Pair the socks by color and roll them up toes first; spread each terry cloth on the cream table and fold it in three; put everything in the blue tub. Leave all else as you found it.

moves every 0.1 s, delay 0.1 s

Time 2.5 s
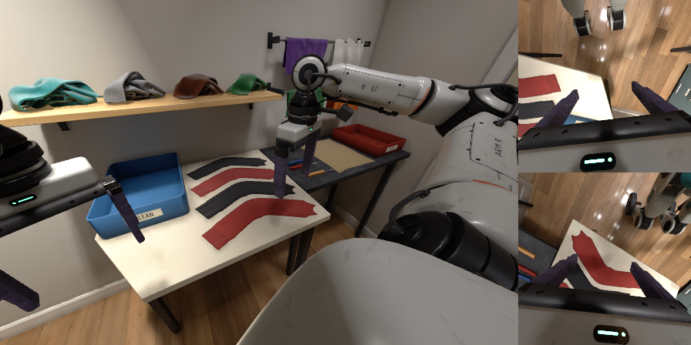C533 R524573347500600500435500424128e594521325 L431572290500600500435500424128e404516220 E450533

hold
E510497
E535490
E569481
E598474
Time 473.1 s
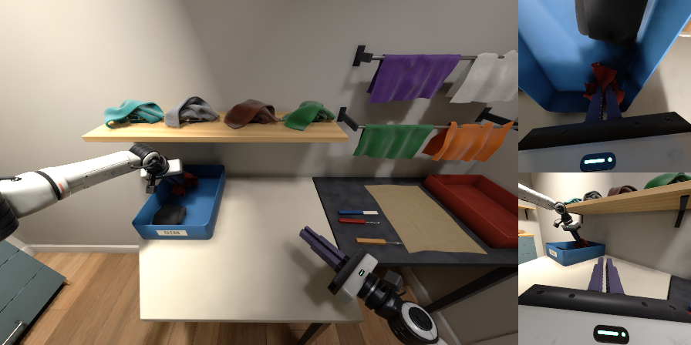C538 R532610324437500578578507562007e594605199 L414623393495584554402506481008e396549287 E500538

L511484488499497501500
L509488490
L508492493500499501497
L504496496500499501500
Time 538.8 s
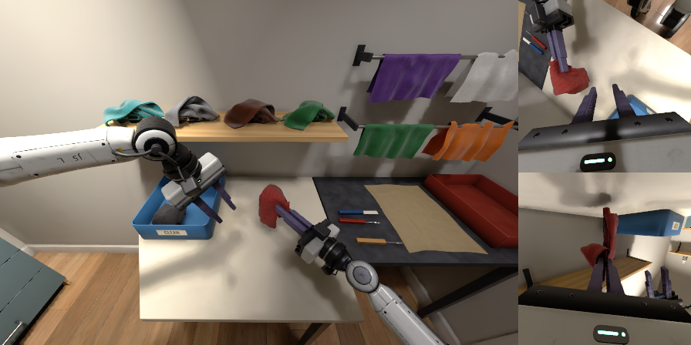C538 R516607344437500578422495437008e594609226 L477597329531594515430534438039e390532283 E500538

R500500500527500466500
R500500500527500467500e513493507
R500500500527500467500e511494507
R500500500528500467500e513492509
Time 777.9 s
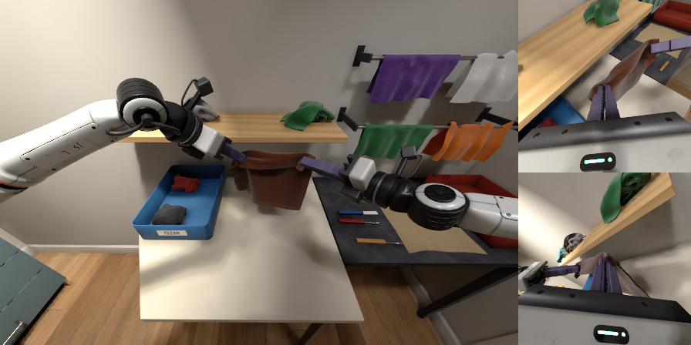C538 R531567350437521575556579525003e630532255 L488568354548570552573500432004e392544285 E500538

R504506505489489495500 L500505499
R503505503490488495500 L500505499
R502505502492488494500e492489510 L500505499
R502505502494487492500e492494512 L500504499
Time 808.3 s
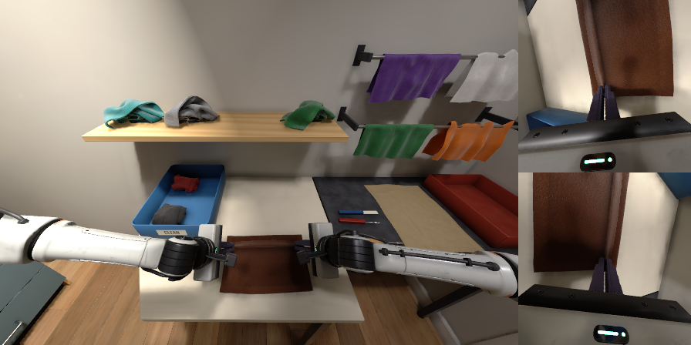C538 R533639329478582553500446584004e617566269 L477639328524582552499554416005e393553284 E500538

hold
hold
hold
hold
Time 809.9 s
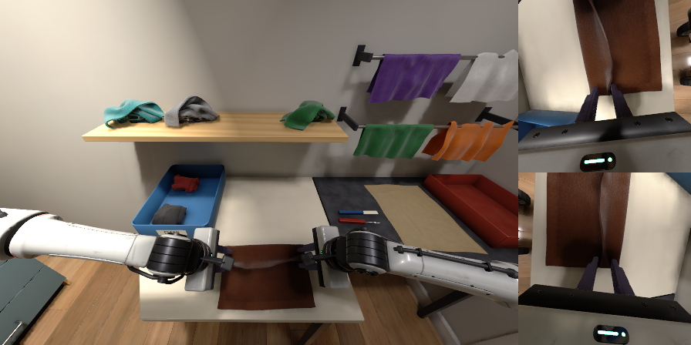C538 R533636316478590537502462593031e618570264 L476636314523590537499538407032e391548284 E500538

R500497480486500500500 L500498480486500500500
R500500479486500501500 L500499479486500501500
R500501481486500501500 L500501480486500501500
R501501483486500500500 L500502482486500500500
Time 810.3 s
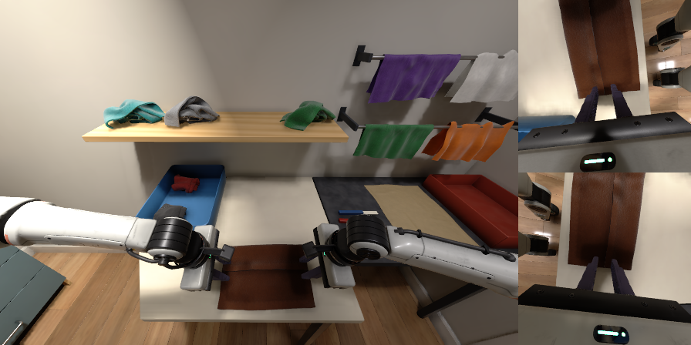C538 R533634307477596518502482598031e618569266 L476634305522596517499518402032e391544284 E500538

R500504488488500500500 L500504488488500500500
R500506492492500500500 L500506493492500500500
R500505496496500500500 L500505496496500500500
hold
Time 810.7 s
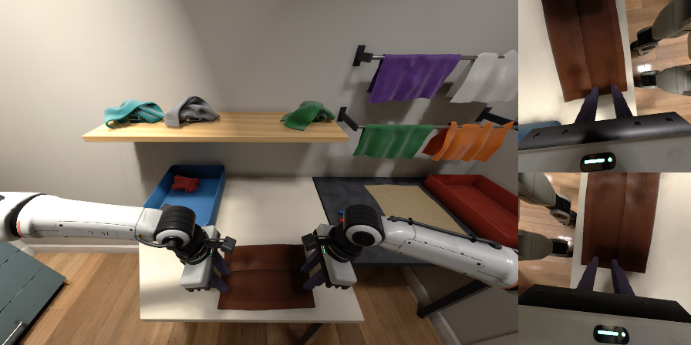C538 R533636301477597501502499600031e617569267 L476636300522598500499501400032e392544285 E500538

hold
R500500500
R500500499 L500500499e501497501
R500500496 L500500496
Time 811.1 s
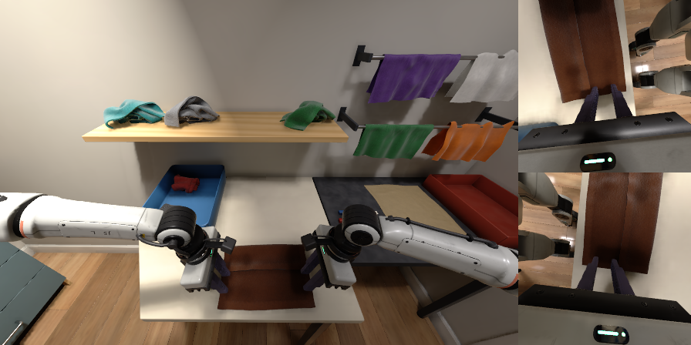C538 R533636301477597500502500600031e616569268 L476636299522598499499500400032e392544285 E500538

R500500493 L501500493
R500501489500499500500 L501500490
R500501486 L501501487
R500501487e503497497 L501501488
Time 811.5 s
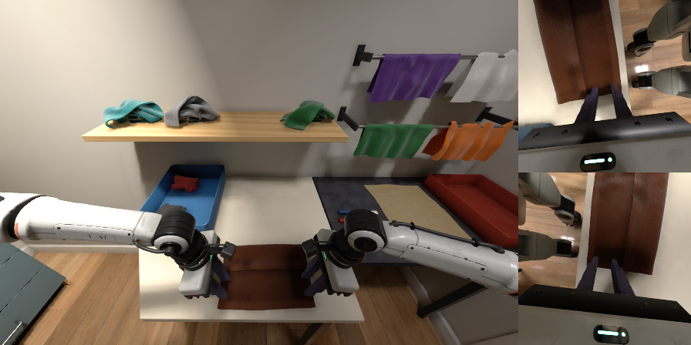C538 R533636297477597500501500600031e617569266 L476636296522598499499500400032e392544285 E500538

R500502489500500499500 L501502489500500499500
R500505492 L501506491
R499509494 L501509493
R500509496 L501509496
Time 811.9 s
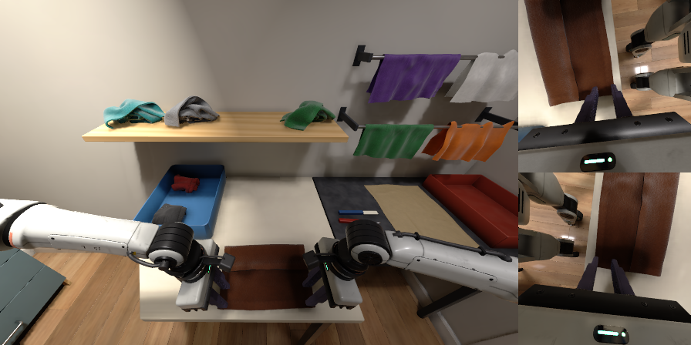C538 R533638292478598500501500600031e618569265 L477638291523597500499500400032e391545284 E500538

R500508498 L501508498
R500505499
L500501500
hold
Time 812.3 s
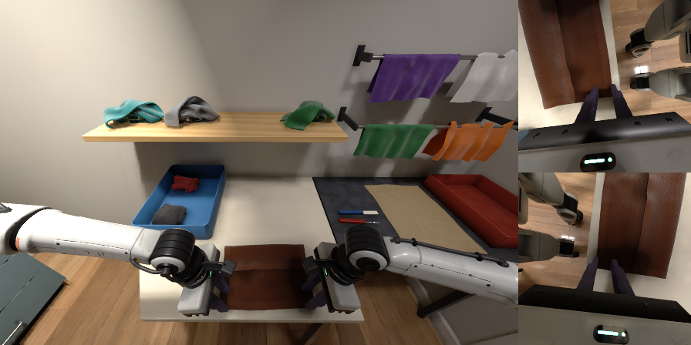C538 R533641291478598500501500600031e618571264 L477641290523597500499500400032e392547285 E500538

hold
R500501500 L500501500
R500502500 L500503500
R500504500 L500504500
R500504500 L500504500
R500504500 L500504500
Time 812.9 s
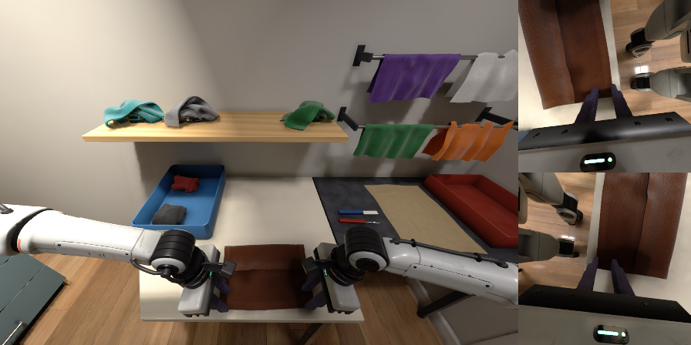C538 R533642291478598500501500600031e618571264 L477642290523597500499500400032e392548285 E500538

R500504500 L500505500
R500504500500500500500 L500506500
hold
hold
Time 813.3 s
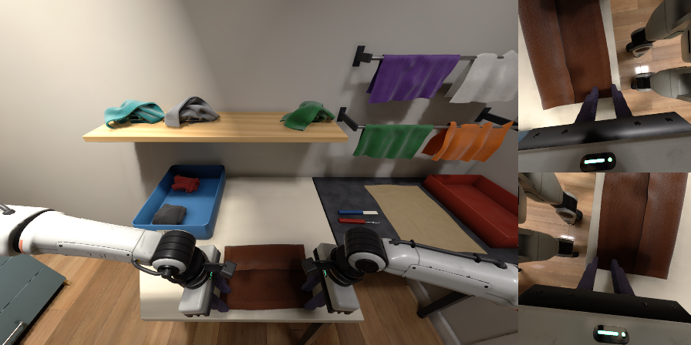C538 R533642292478598501501500600031e618571264 L477642291523597500499500400031e392548285 E500538

R500504500499500500497 L500505500500500500497
L500504500
R500503500
R500503500500500500496 L500504500499500500508
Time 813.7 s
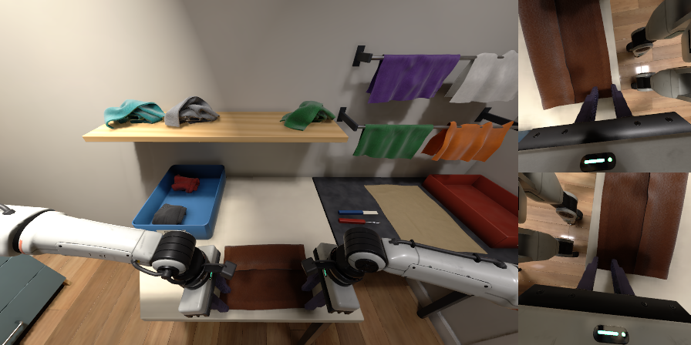C538 R533642292478598500501500600031e618571264 L477642291523597500499501400031e392548285 E500538

L499504500499500500497
R500503499500500500497
hold
R500503499499500500497 L499504500500500500508
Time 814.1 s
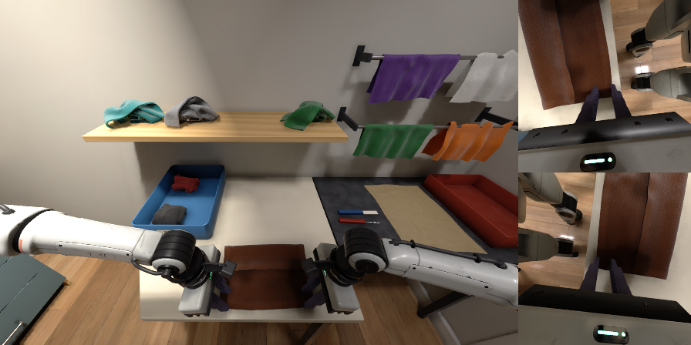C538 R533642292478598501500499600025e618571264 L477642291523597500499500400029e392548285 E500538

L499504499500500500497
R501504500499500500497 L499505499
L499505499499500501500
R501504499500501500497
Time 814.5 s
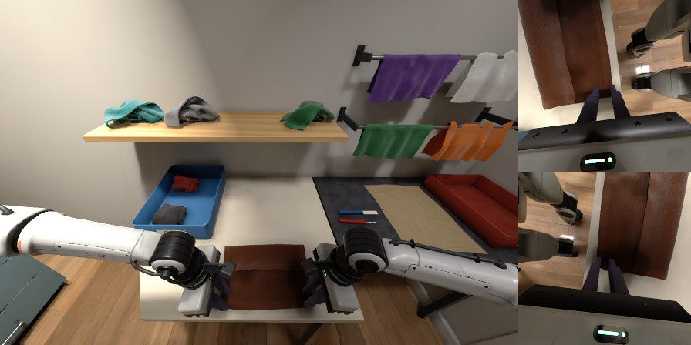C538 R533642292478598500500500600019e618571264 L477642291523597501499501400027e392548285 E500538

hold
R501504499499500500497 L499505499499500500497
hold
R501504500499500500497 L499505500499500500497
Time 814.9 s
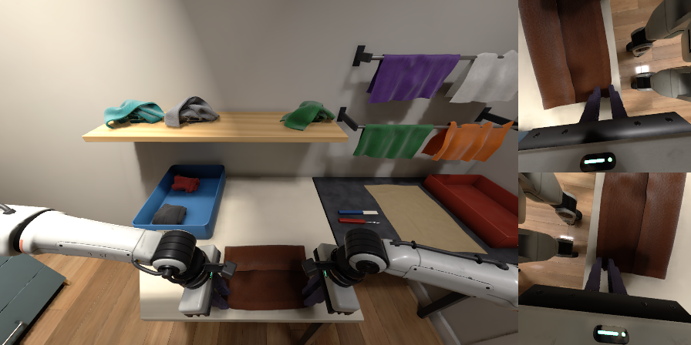C538 R533642292478597501501499600014e618571264 L477642291523597500499500400021e392548285 E500538

hold
R500504500500500500497 L499505499500500500497
hold
R501503499499500500497 L499505499499500501497
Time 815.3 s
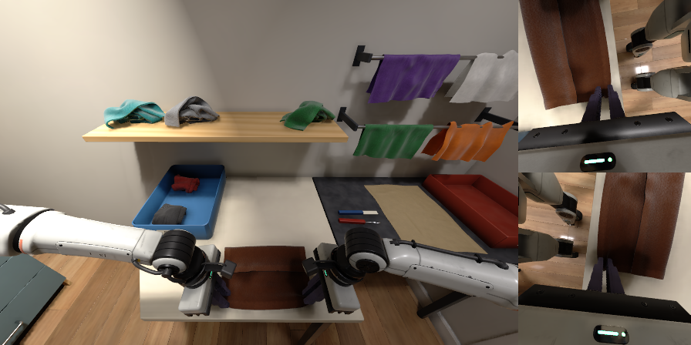C538 R533642292477597501501499600008e618571264 L477642291523597500498501400016e392548285 E500538

hold
R501504499 L499505499499500500497
hold
L499505499499499500497
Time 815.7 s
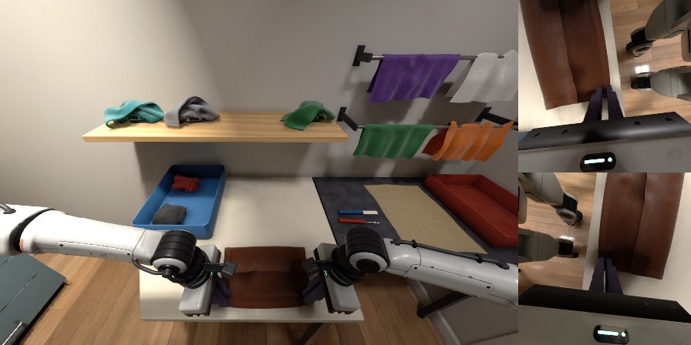C538 R533642292477597501500500600004e618571264 L477642291523597500498500400012e392548285 E500538

R501505499499500499508
L499504499500500501497
hold
R501504499 L499505499
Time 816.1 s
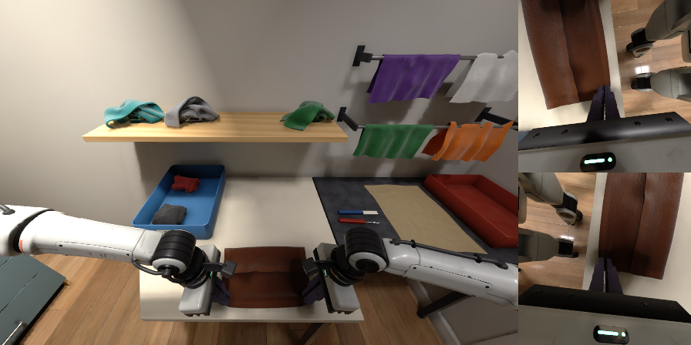C538 R533642292477597500500500600005e618571264 L477642291523597500499501400004e392548285 E500538

L499505499499500500500
hold
L499504499499500500508
hold
hold
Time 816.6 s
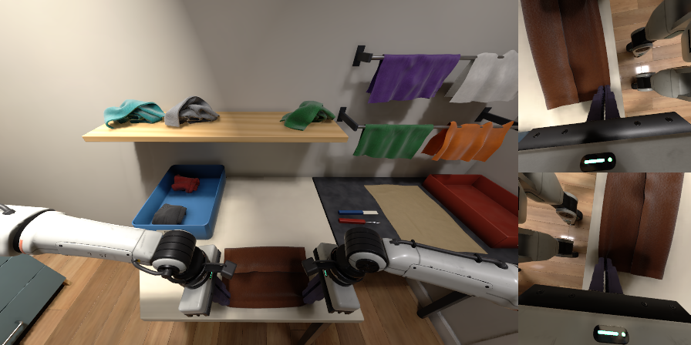C538 R533642292477597500500500600005e618571264 L477642291523597500498501400005e392548285 E500538

R501505499 L499505499
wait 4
R501505499500500500504 L499505499499500501504
hold
hold
hold
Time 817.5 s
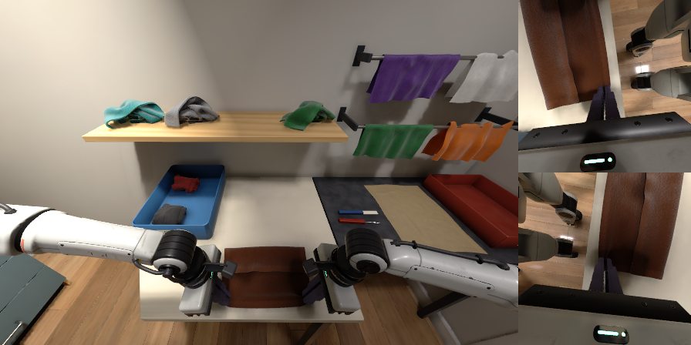C538 R533642292477597501500499600005e618571264 L477642291523597500498500400005e393548285 E500538

hold
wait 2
R501500500497501499500 L499500499498499500500
R501495500496501499500 L499495500497499500500
R500489503495501499500 L499489503495499500504
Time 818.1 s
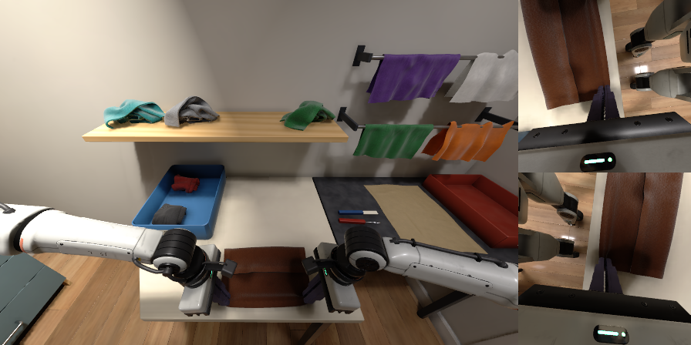C538 R533641292478597499501501600004e618571264 L477641290523597499499499400004e392548285 E500538

R500484505493501499500 L499484505493500500500
R500483508491500500500 L499483507491500500500
R500485510489500500500 L499484510490500501500
R500487512488500500500 L500487512489500501500
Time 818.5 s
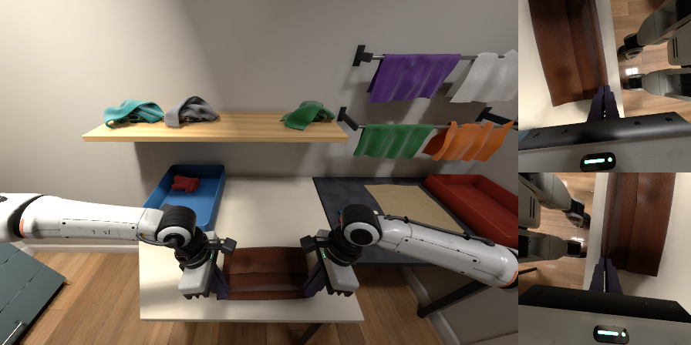C538 R533635294478597488502513599004e616569268 L477635293523597488500487401003e392545285 E500538

R500489514489500500500 L500490514489500500500
R500492515489500500500 L499492515488500500500
R500494516488500500500 L499494516488500500500
R501496517488501500500 L500496516488500500500
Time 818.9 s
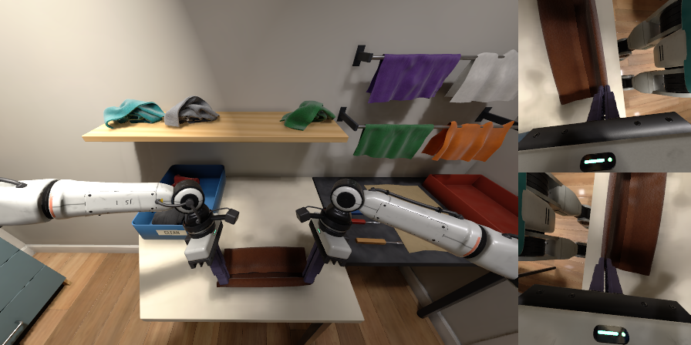C538 R533630300478593471501531595004e610568275 L477630299522593470500470405003e396544288 E500538

R501498517489500500500 L500498517489500500500
R501501517490500500500 L499501517490500500500
R500504517490500500500 L499505517490500501500
R500507516490500499500 L499507517490500501500
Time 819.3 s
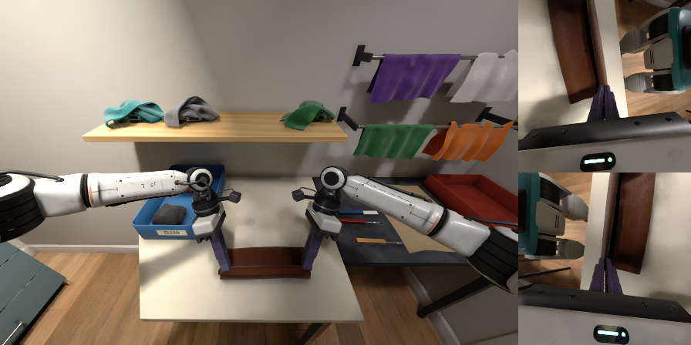C538 R533630308477586455501547588004e601569282 L477630307523586455499454411003e404548292 E500538

R501508516491500499500 L499508516491500500500
R501510515493500500500 L499510514493500500500
R501513513496500500500 L499512514496500501500
R501512511497500499500 L499511511498500501500
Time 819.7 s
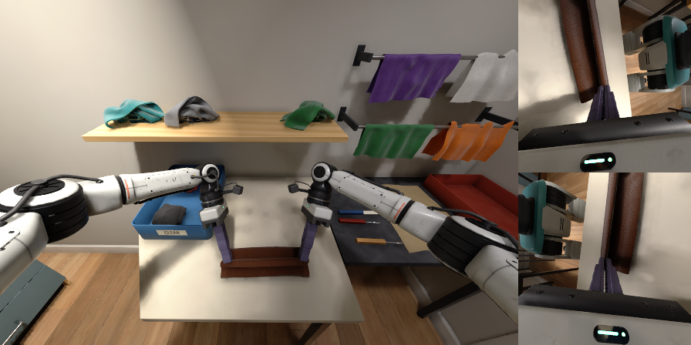C538 R533633314477579444501558582004e589570289 L477633313523580444499443418003e415554296 E500538

R501509507 L499509507498500500500
L499506503
R500502501500500500500
hold
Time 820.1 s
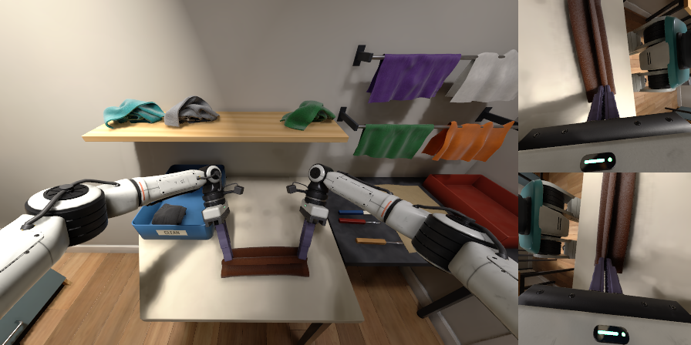C538 R533637317477579442501559580004e584570291 L477637316523578442499440420003e422557297 E500538

hold
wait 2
R501500500500500500525 L500500501500500500526
hold
hold
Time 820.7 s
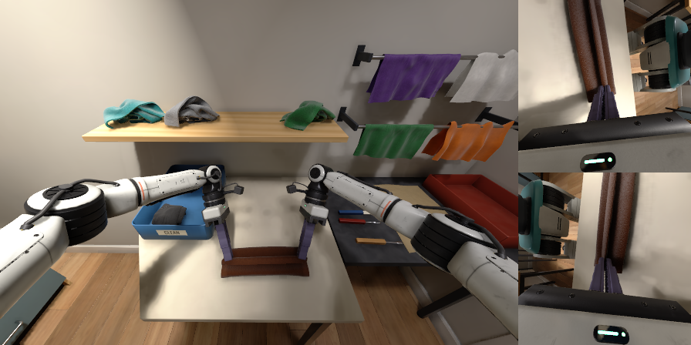C538 R533637317477578442501559580004e583570291 L476636316523578442499441419003e422557297 E500538

hold
L500500499
hold
hold
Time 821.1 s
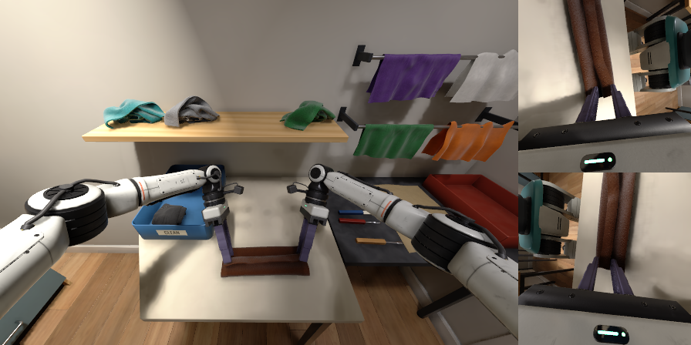C538 R533637317477578442501560580029e583570291 L476636316523578442499441420029e422557297 E500538

hold
hold
R499496503 L500497503501500501500
R499493507502500500500 L500494507502501501500
R499494514504500500500 L500494514504501500500
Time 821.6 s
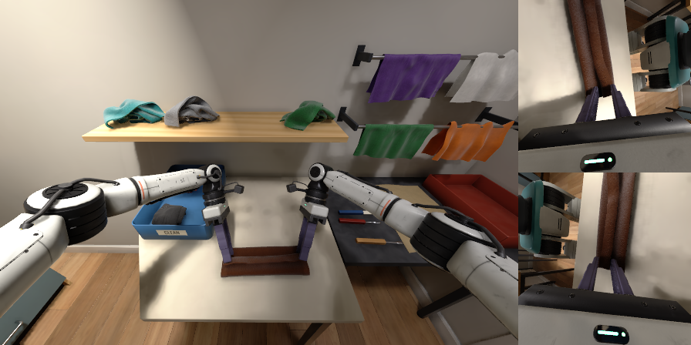C538 R533635318477579443501559581029e583570291 L476636317522579443500442419029e422557297 E500538

R500496519506500500500 L501496519505500500500
R501495520508500500500 L501495520508500500500
R503492518511500500500 L500492518511500500500
R505488515513500500500e523489496 L500488515514500500500e482479498
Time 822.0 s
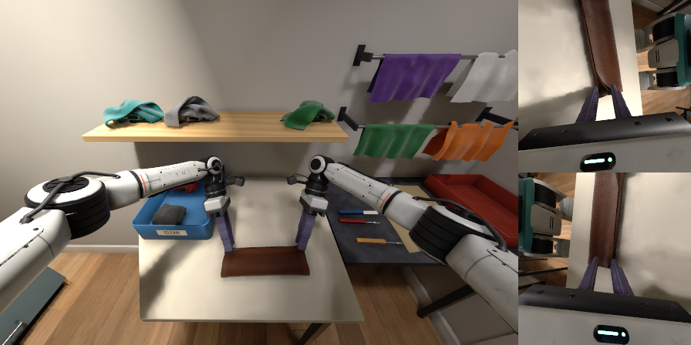C538 R533633326477584451501550586029e582567292 L477633325522585451499450413029e423554298 E500538

R509485513514500500500 L500485512514500500500
R511485509513500500500 L500484509513500500500
R511486505512500500500 L501486505512500499500
R512487502510500500500 L500487502510500500500
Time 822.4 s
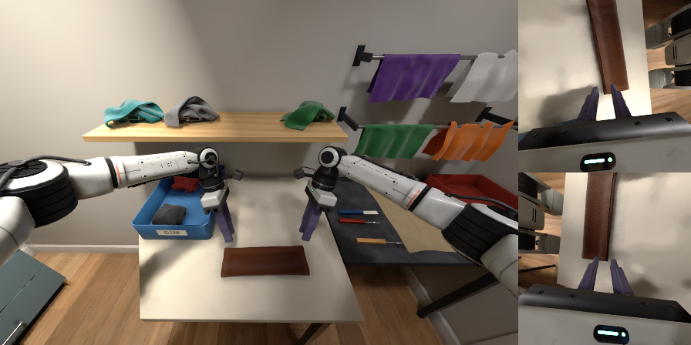C538 R537627331477592469501532595029e593563290 L477627330522593469499469405029e415545297 E500538

R515488500508500500500 L499488501508500500500
R517489499507500500500 L500489500507500500500
R517490497506500500500 L500490497506500500500
R515492496505500500500 L500492496505500500500
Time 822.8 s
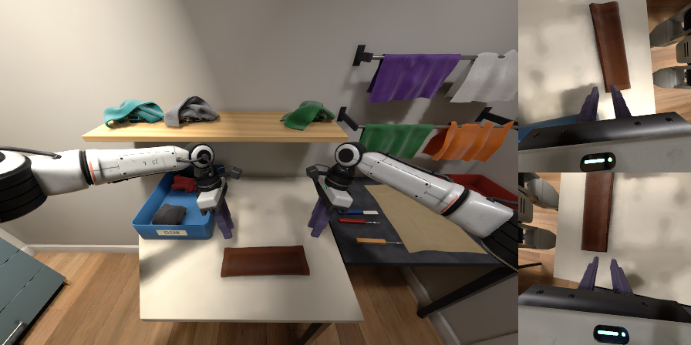C538 R544621331478596482501519598029e604560284 L477621330522596482499482402029e408540294 E500538

R511495496504500500500 L500495496504500499500
R506498498 L500497498
hold
R500500500
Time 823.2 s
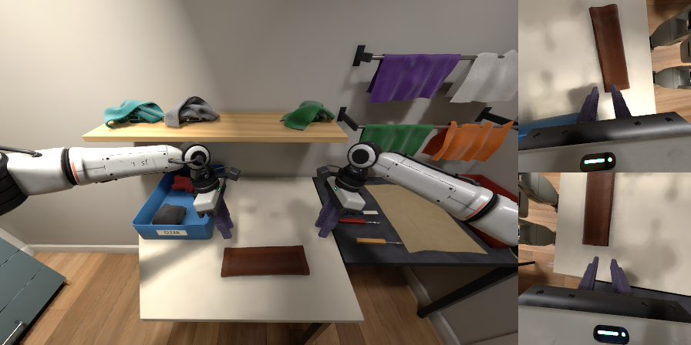C538 R548619330478597487501514599029e610559280 L477619329522597486499486401029e404537293 E500538

hold
hold
Re498507499
Re495516498
Re492521498
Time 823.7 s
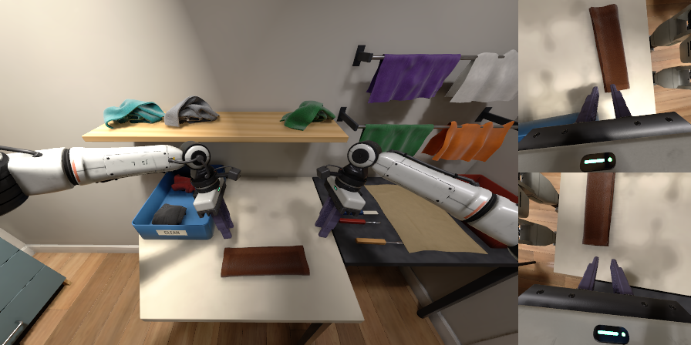C538 R548619330478597487501514599029e609560280 L477619329522596486499486401029e404537293 E500538

Re491522497
Re490521497
Re489520498
Re487521498
